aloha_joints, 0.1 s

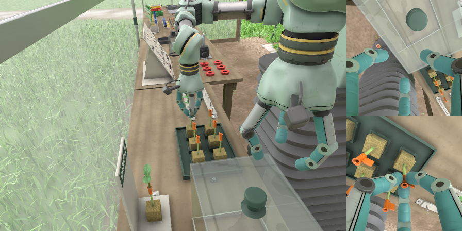R joints 91 25 -100 111 -122 97 -33, 436 -74 118, 0 0 -100, 0 -100 0, 5, tips 0 -11 146, 10 6 147, -9 5 147. L joints 138 68 -121 128 -105 112 20, 346 335 289, 0 0 -100, 100 1 0, 54, tips 0 35 147, 30 -18 147, -31 -17 147. Torso joints 394. Base. Camera 520 596 539, -3 -84 -54, -99 8 -7
[2.407, 1.184, -2.107, 2.227, -1.826, 1.946, 0.343, 0.38, 0.000, 0.035, 0.147, 0.030, -0.018, 0.147, -0.031, -0.017, 0.147, 1.594, 0.445, -1.745, 1.946, -2.127, 1.688, -0.582, 0.04, 0.000, -0.011, 0.146, 0.010, 0.006, 0.147, -0.009, 0.005, 0.147, 0.394, 0.000, 0.000, 0.000]

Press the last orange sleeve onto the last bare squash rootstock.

[2.407, 1.184, -2.107, 2.227, -1.826, 1.946, 0.343, 0.38, 0.000, 0.035, 0.147, 0.030, -0.018, 0.147, -0.031, -0.017, 0.147, 1.591, 0.443, -1.752, 1.943, -2.128, 1.681, -0.602, 0.00, 0.000, -0.008, 0.144, 0.005, 0.003, 0.144, -0.004, 0.002, 0.144, 0.394, 0.000, 0.000, 0.000]
